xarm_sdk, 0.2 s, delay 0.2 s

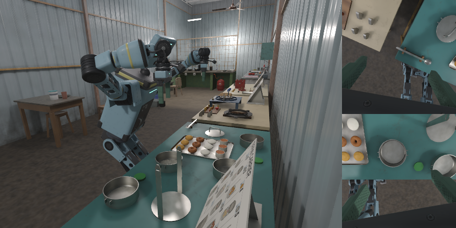R 371 -459 368, 0 0 -100, 0 -100 0, 110. L 497 307 372, 0 0 -100, 0 -100 0, 110. Base. Camera 589 -1261 534, -22 93 -28, 97 22 -3
right.set_servo_cartesian([370.7, -459.4, 368.3, -180.0, -0.2, 0.1])
right.set_gripper_position(850)
left.set_servo_cartesian([497.4, 306.8, 372.0, -179.9, -0.3, 0.0])
left.set_gripper_position(850)
base.move(0.0, 0.0, 0.0)

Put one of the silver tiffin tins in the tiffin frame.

right.set_servo_cartesian([371.2, -459.7, 367.8, -179.9, -0.2, 0.1])
left.set_servo_cartesian([498.1, 306.4, 371.7, -179.8, -0.2, 0.0])
base.move(98.3, -10.7, 1.8)
